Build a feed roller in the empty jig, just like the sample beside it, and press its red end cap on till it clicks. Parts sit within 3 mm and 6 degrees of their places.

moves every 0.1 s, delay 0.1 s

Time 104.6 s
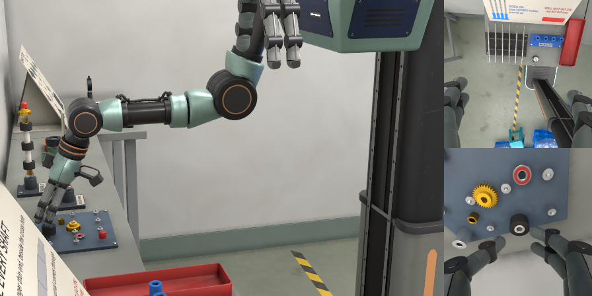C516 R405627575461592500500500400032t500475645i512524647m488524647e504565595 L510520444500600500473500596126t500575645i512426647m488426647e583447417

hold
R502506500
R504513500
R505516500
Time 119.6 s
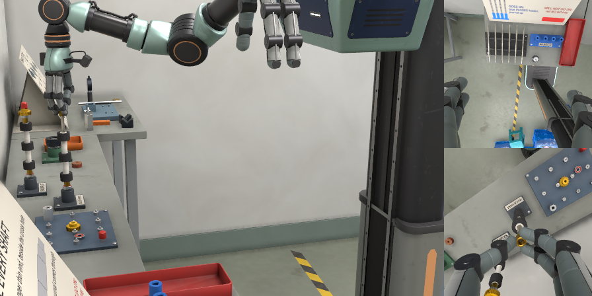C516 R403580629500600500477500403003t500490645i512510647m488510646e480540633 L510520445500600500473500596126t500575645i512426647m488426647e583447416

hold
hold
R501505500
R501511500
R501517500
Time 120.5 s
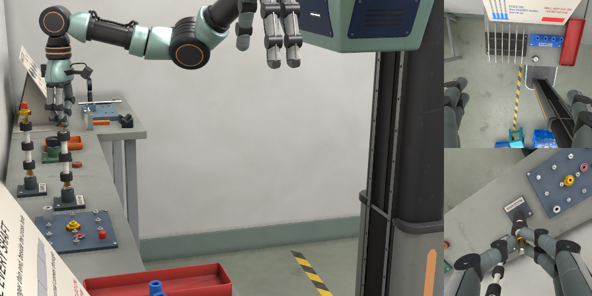C516 R403588629500600500477500403003t500490645i512510647m488510646e481542632 L510520445500600500473500596126t500575645i512426647m488426647e583447416

R501503500t500499500i500501500m500501500
Rt500498500i500502500m500502500
Rt500497500i500504500m500504500
Rt500496500i500505500m500505500
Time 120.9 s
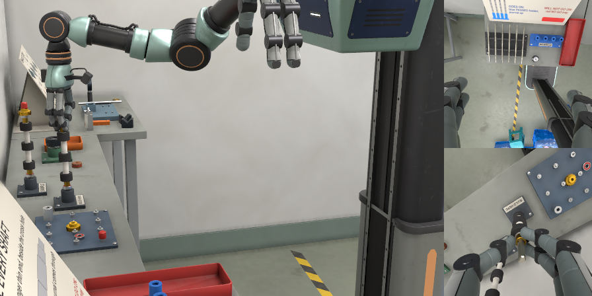C516 R403590629500600500477500403006t500488646i512511647m488511647e482542631 L510520445500600500473500596126t500575645i512426647m488426647e583447416

Rt500493500i500507500m500507500
Ri500504500m500505500
Rm500503500
R503499500
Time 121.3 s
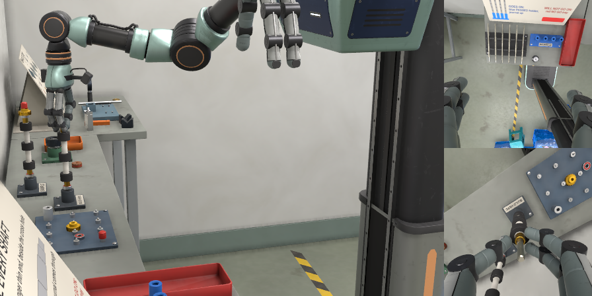C516 R403590629500600500477500403018t500482646i512517647m488517647e482542631 L510520445500600500473500596126t500575645i512426647m488426647e583447416

R510498499
R519496497
R528495495
R534494493
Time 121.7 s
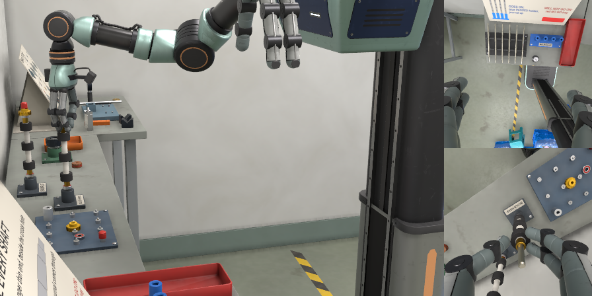C516 R406590628500600500477500403020t500481646i512518647m488518647e485543634 L509520444500600500473500596126t500575645i512426647m488426647e583447416

R532496494
R523497495
R512499497
hold
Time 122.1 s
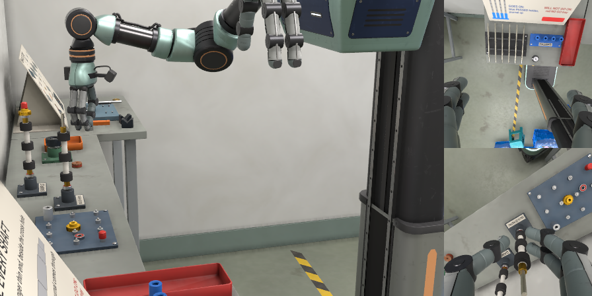C516 R418588626500600500477500403020t500481646i512518647m488518647e495545642 L510520445500600500473500596126t500575645i512426647m488426647e583447416

hold
hold
Ri500501500
Rt500492502i500508502m500508502
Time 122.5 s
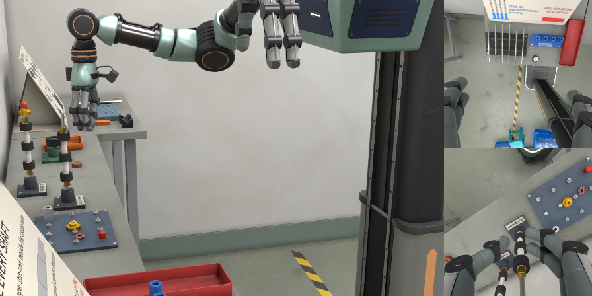C516 R419589625500600500477500403020t500481646i512518647m488518647e495545642 L509520444500600500473500596126t500575645i512426647m488426647e583447417

Rt500477505i500525505m500524505
Rt500459504i500539503m500544503
Rt500456499i500547498m500546498
Rt500468496m500534495
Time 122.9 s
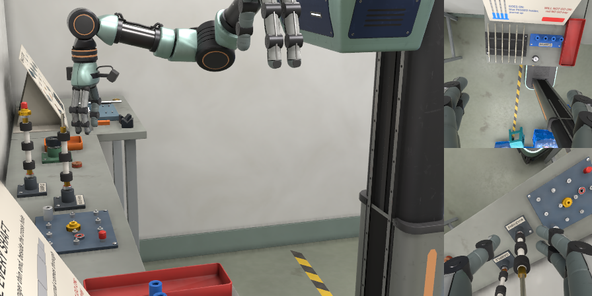C516 R419588625500600500477500403063t500460651i512539652m488540652e495545642 L510520445500600500473500596126t500575645i512426647m488426647e583447417

Rt500480494i500520495
Rt500490496
hold
Rt500503500i500497500m500497500
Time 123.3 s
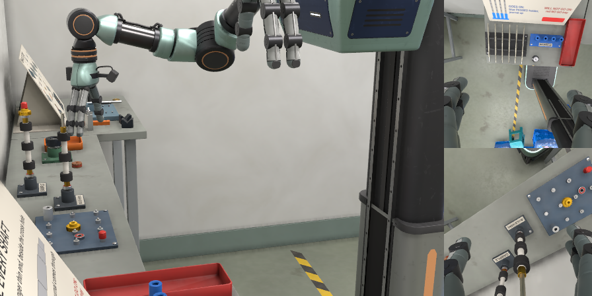C516 R419588625500600500477500403126t500426646i512573647m488573647e495545642 L510520444500600500473500596126t500575645i512426647m488426647e583447417

R502502496499502502500t500513500i500488500m500489500
R502507491498505505500t500513500i500488500m500489500
R503512485498509508500t500511499i500490499m500490499
R504515480497512510500t500507499i500490499m500490499
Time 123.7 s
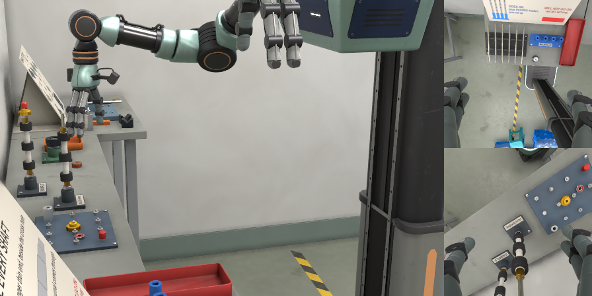C516 R419590623497600499474498403111t500435646i512563647m488564647e497545643 L510520445500600500473500596126t500575645i512426647m488426647e583447417

R504516477496513512500t500505500i500489500m500489500
R504516476495513512500t500505500i500488500m500488500
R504517475496514512500t500506500i500487497m500488499
R504518475496514512500t500507500i500488493m500489495
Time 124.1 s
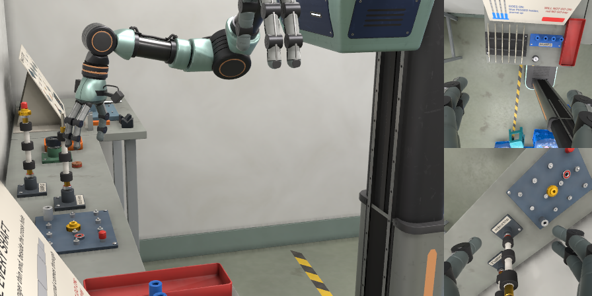C516 R419597614481598496458488410091t500443645i512551647m488552647e505550642 L510520445500600500473500596126t500575645i512426647m488426647e583447417

R504519475496514513500t500508500i500487487m500488489
R504519475495514512500t500509499i500488487m500487485
R504519474495514507500t500509496i500489491m500489489
R504520472494515502500t500509492i500489496m500490494
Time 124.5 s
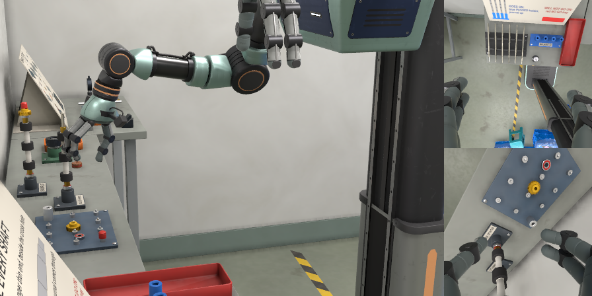C516 R420604604464593496444475421065t500452645i512534635m488535637e515558634 L510520444500600500473500596126t500575645i512426647m488426647e583447417

R502521470494516498500t500510488i500490498m500490498
R502522470493516496500t500512487i500494499m500494499
R502522470493516496500t500510492i500495500m500495500
R503523470493516495500t500508496m500496500
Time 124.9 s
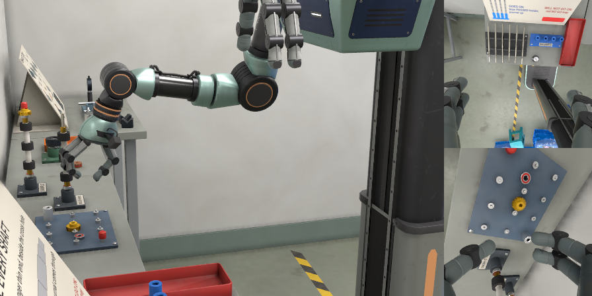C516 R421613592464593496428470437040t500466633i512523630m488524631e517565618 L510520444500600500473500596126t500575645i512426647m488426647e583446417

R503523470493516495500t500506499
R502522472494515494500t500505500
R502520477497510491500t500504500
R500517482501504488500t500504499i500498499m500499499
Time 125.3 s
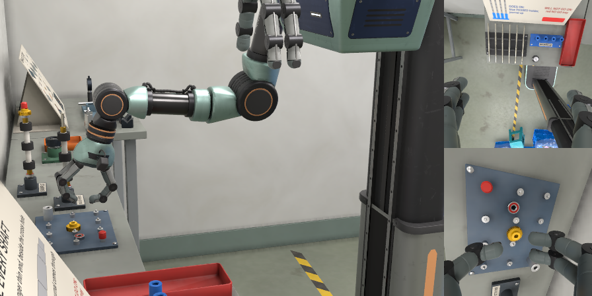C516 R421623579470595494414471459028t500474629i512520631m488520631e516567604 L510520444500600500473500596126t500575645i512426647m488426647e583447417

R500513487502500488500t500503500i500500499m500500499
R500509491502499491500t500501499i500499499m500499499
R501504496501500495500t500501500i500501500m500500501
hold
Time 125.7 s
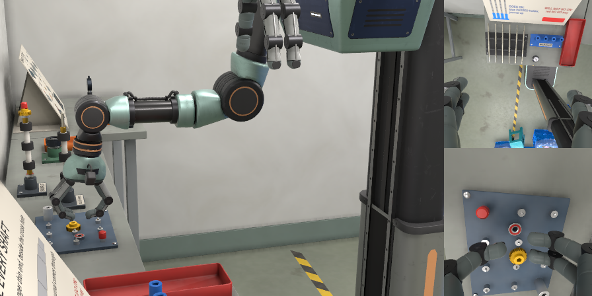C516 R421630573485599497409485461024t500478629i512519630m488520630e507566595 L510520444500600500473500596126t500575645i512426647m488426647e583447417

Rt500501501
hold
hold
R500500501
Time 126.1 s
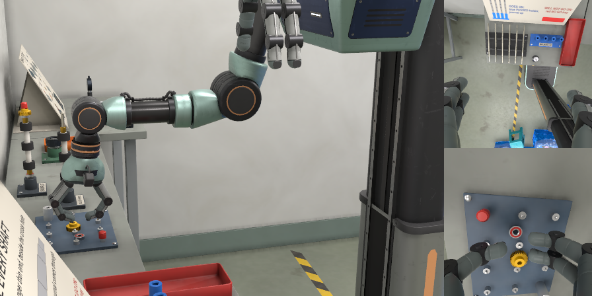C516 R422630573487599497409487461024t500479629i512520630m488520631e506565595 L510520444500600500473500596126t500575645i512426647m488426647e583447416

R500501501
R500505501500500497500
R500511500501500493500
R499515500502500491500
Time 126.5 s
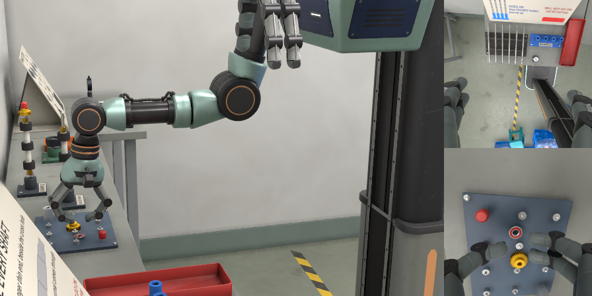C516 R422631573488599497409488461023t500479630i512520630m488520631e505565594 L510520444500600500473500596126t500575645i512426647m488426647e583447417

R499517499502500491500
R499515500501500494500
R500512501
R502507501
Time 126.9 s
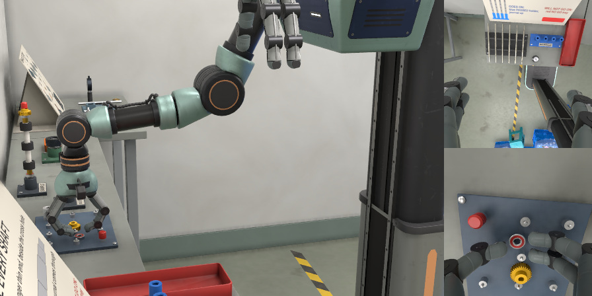C516 R421638572500600499408500461023t500479630i512520630m488520631e497561592 L510520444500600500473500596126t500575645i512426647m488426647e583447417

hold
hold
Rt500504500i500496501m500495500
R500500501t500505500
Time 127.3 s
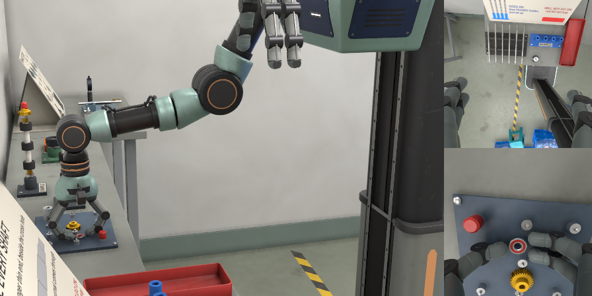C516 R421640572500600499408500461023t500479630i512520630m488520631e496561591 L510520444500600500473500596126t500575645i512426647m488426647e583447416

Ri500495500m500494500
Rt500504500i500495500m500494500
Rt500501500i500495500m500494500
Rt500498500i500495500m500500499
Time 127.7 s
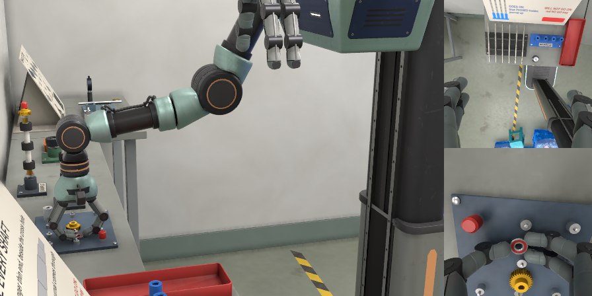C516 R421640572500600499408500461014t500483630i512515631m488515631e496561591 L510520444500600500473500596126t500575645i512426647m488426647e583447416

Rt500500499i500499499m500498498
Rt500503497i500499498m500497497
Rt500503498m500498499
Rt500503499i500499499m500497499
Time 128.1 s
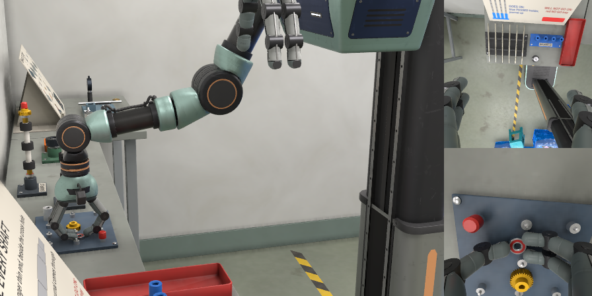C516 R421640572500600499408500461014t500482629i512513631m488513631e496561591 L510520444500600500473500596126t500575645i512426647m488426647e583447416

hold
hold
R500491502
R499482504500500501500
R497473510500499505500
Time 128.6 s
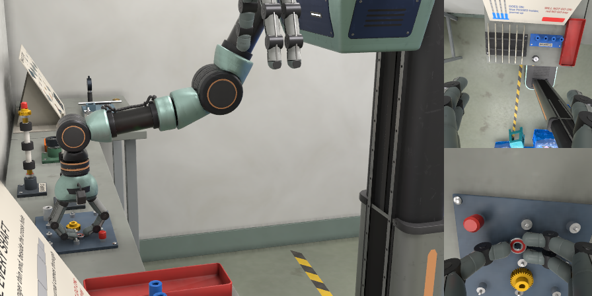C516 R421639573500600499408500461013t500483629i512513630m488513631e497561592 L510520444500600500473500596126t500575645i512426647m488426647e583447416

R497467516500497509500i500498499
R495461523499496513500t500503499m500496498
R494457528499496515500
R492455531499496517500
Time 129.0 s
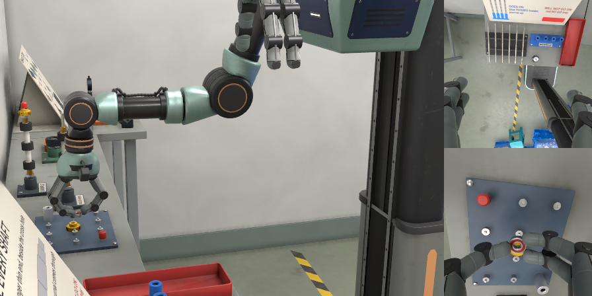C516 R419626578489599499410489458013t500483630i512513630m488513631e503564598 L510520444500600500473500596126t500575645i512426647m488426647e583447416

R491456531499496516500t500504498
R489458533500496509500i500498499
R488460534501497502500
R486461536502497497500
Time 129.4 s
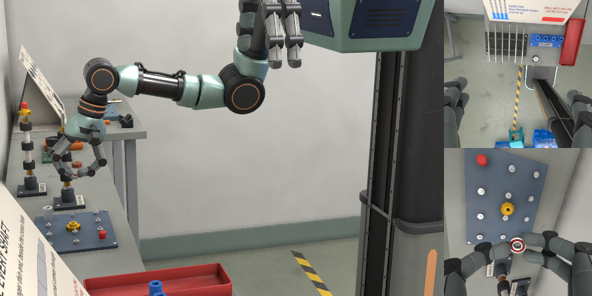C516 R416608591469595497416472453013t500483630i512513630m488513631e509564614 L510520444500600500473500596126t500575645i512426647m488426647e583447416

R487463537503496494500
R487462539503496493500
R487463538503497493500
R487465539503497493500
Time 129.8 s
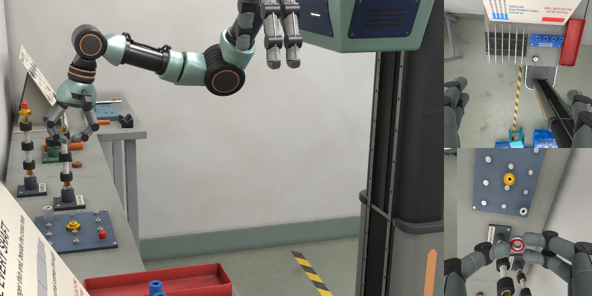C516 R410593606475597499417479448013t500483630i512513630m488513631e498555628 L510520444500600500473500596126t500575645i512426647m488426647e583447417

R487470538502497492500
R488480535501497489500
R489491528500498486500
R492498521499498488500
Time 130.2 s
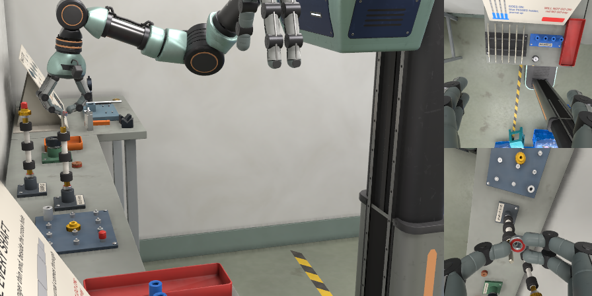C516 R405581621488599501418490444013t500483630i512513630m488513631e487545635 L510520445500600500473500596126t500575645i512426647m488426647e583447416

R495501514500499492500
R499501508t500503498
Rt500503499i500499500
hold
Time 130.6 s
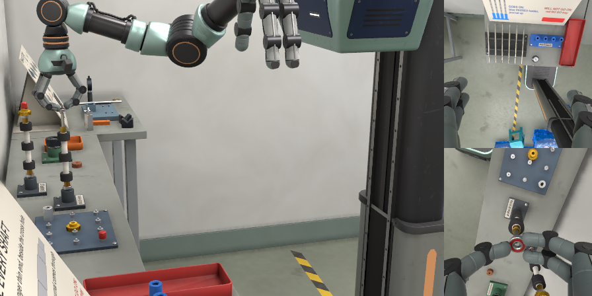C516 R402581628500600500418500443013t500483630i512513630m488513631e480540632 L509520444500600500473500596126t500575645i512426647m488426647e583447416

hold
hold
R502501501
R503502501
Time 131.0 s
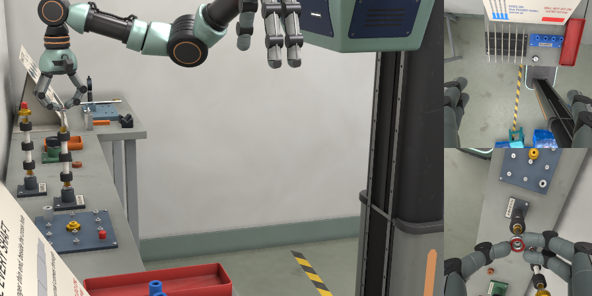C516 R402581628500600500418500443013t500483630i512513631m488513631e480540632 L510520445500600500473500596126t500575645i512426647m488426647e583447416

R503503501t500503498i500498499
R502503501
R501504501499500500500
R501505500
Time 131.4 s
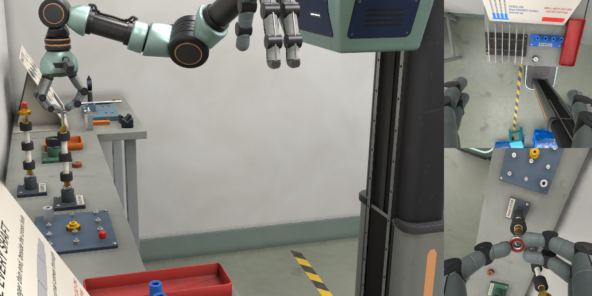C516 R403583628500600500418500443013t500483630i512513631m488513631e481541632 L510520445500600500473500596126t500575645i512426647m488426647e583447416

hold
hold
hold
hold
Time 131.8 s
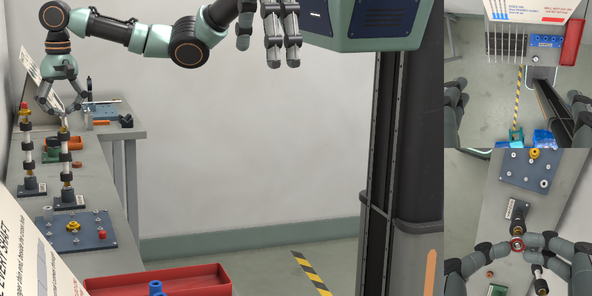C516 R403584628500600499418500443013t500483630i512513631m488513631e481541632 L510520445500600500473500596126t500575645i512426647m488426647e583447416

R502506501
R502512501501500500500
R502514500t500504498
R501512500t500503498
R501508500t500501500i500499500m500499500
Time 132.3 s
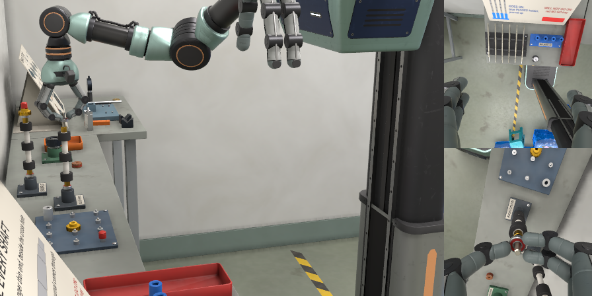C516 R403588628500600500418500443013t500483630i512513631m488513631e482542631 L510520445500600500473500596126t500575645i512426647m488426647e583447416

Rt500499500i500501500m500501500
Rt500497500i500502500m500502500
Rt500496500i500504500m500504500
Rt500493500i500508500m500509500
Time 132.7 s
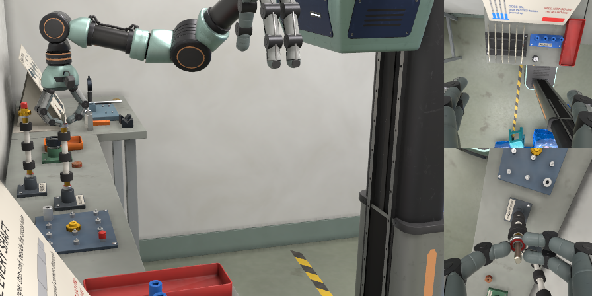C516 R403591628500600500418500443014t500482630i512514631m488514631e482543631 L510520444500600500473500596126t500575645i512426647m488426647e583447416

Rt500493500i500509500m500509500
Rt500496500
hold
hold
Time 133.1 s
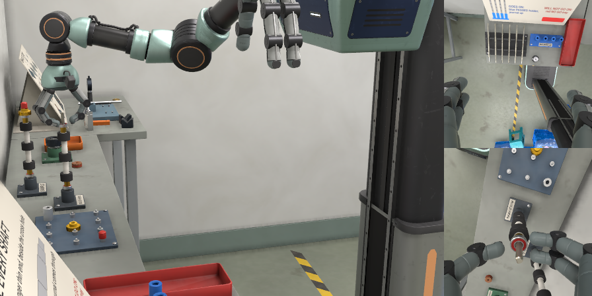C516 R403591628500600500418500443030t500475630i512522631m488522631e482543631 L510520445500600500473500596126t500575645i512426647m488426647e583447416

R505498495
R510496489
R514495482
R517494479
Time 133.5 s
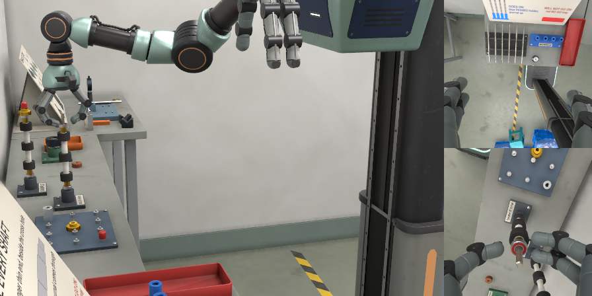C516 R404590626500600500418500443031t500475630i512524631m488523631e483544631 L510520445500600500473500596126t500575645i512426647m488426647e583447416

R514496481
R511498486
R506499493
hold
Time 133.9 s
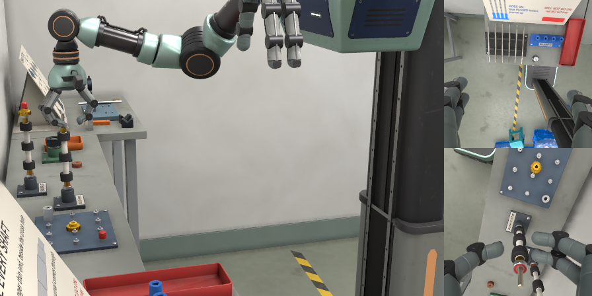C516 R410589619500600500418500443031t500475630i512524631m488524631e487547630 L510520444500600500473500596126t500575645i512426647m488426647e583447417

hold
hold
Rm500501500
Rt500494506i500506506m500506506
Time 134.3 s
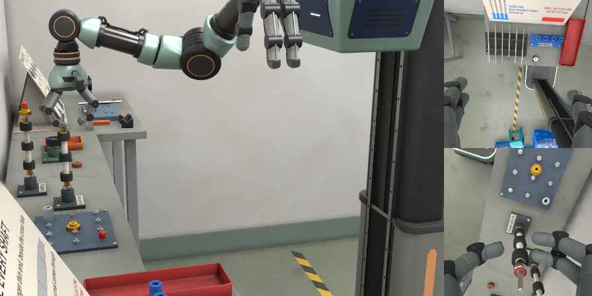C516 R410589618500600500418500443031t500475630i512524631m488524631e487547630 L510520445500600500473500596126t500575645i512426647m488426647e583447417

Rt500480514i500521514m500521514
Rt500463516i500539516m500539516
Rt500462510i500542509m500542509
Rt500470502
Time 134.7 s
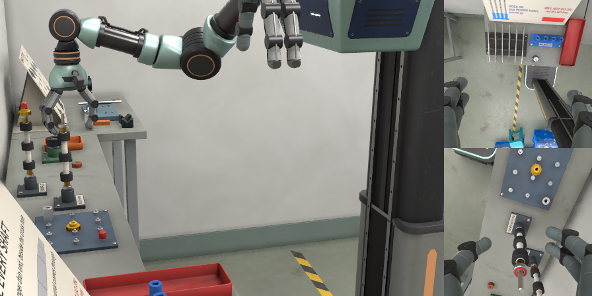C516 R410589618500600500418500443087t500448646i512552647m488552647e487547630 L510520444500600500473500596126t500575645i512426647m488426647e583447416

Rt500483499i500514499m500514499
Rt500492498i500505499m500505499
Ri500502500
R502500500500500501500t500504500i500495500m500496500
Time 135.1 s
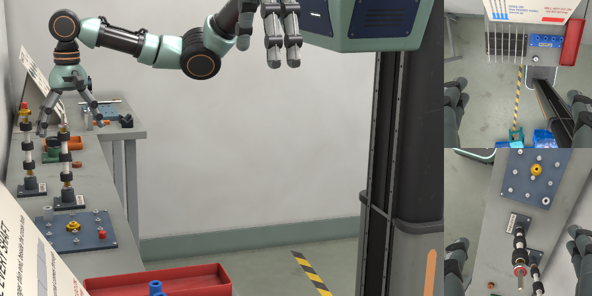C516 R410589618500600500418500443126t500425646i512573647m488574647e487547630 L510520444500600500473500596126t500575645i512426647m488426647e583447416

R502504496500499504500t500512500i500488500m500488500
R503510492500498507500t500512500i500488500m500488500
R505518486500497512500t500510500i500489500m500489500
R507523482500497516500t500507500i500489500m500489500
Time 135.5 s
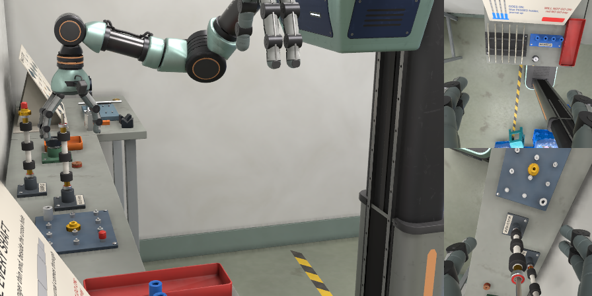C516 R410592616493600501419495441108t500437646i512562647m488562647e490549630 L510520444500600500473500596126t500575645i512426647m488426647e583447416

R508526479500496518500t500506500i500489500m500489500
R507526478500496519500t500505500i500489500m500489500
R507528477500495516500t500506500i500489500m500489500
R507531475500495512500t500507500i500489500m500489500
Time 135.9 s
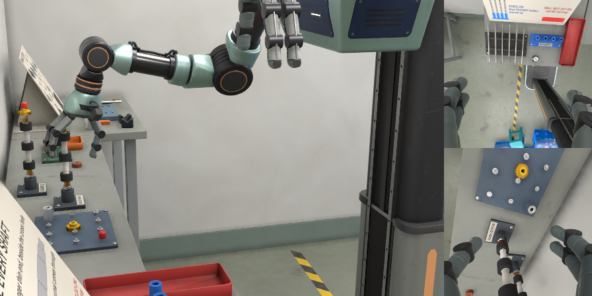C516 R412602607469595500426476437088t500444646i512549647m488550647e504557630 L510520445500600500473500596126t500575645i512426647m488426647e583447416

R506537471500495504500t500508500i500489500m500489500
R506541468500494497500t500509500i500488500m500489500
R505538467500494493500t500509500i500488500m500488500
R506535469500495491500t500509500i500488500m500488500
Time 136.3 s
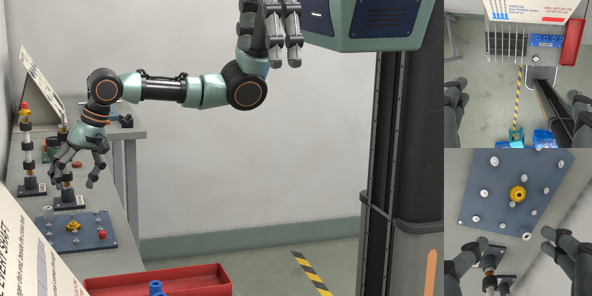C516 R414618595466594497432474431066t500453646i512536647m488537647e511564618 L510520444500600500473500596126t500575645i512426647m488426647e583447417

R504525475500497492500t500509500i500494500m500489500
R504516483501499493500t500511500i500494500m500494500
R503507491501500495500t500512500m500496500
Ri500499500
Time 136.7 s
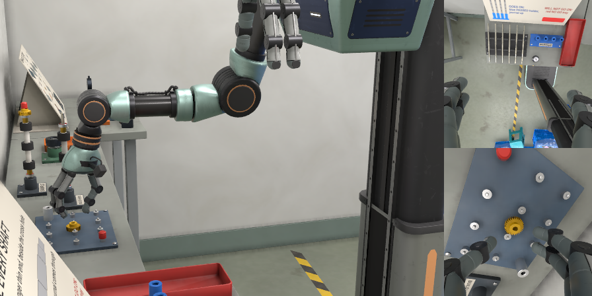C516 R416628585477597497432482429044t500465646i512527647m488526647e507565606 L510520444500600500473500596126t500575645i512426647m488426647e583447417

Rt500506498i500493498m500494498
Rt500504500i500499500m500500499
Rt500506498i500496499m500497499
Rt500511497i500494498m500494498
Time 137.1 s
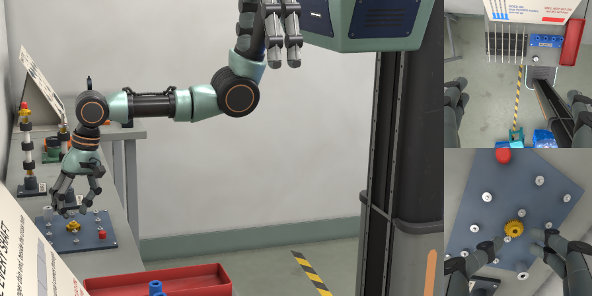C516 R416628585478598497432483429032t500473645i512523646m488522646e506565604 L510520444500600500473500596126t500575645i512426647m488426647e583447416

Rt500501500i500501500m500502501
Ri500503501
R500500502t500495502
hold
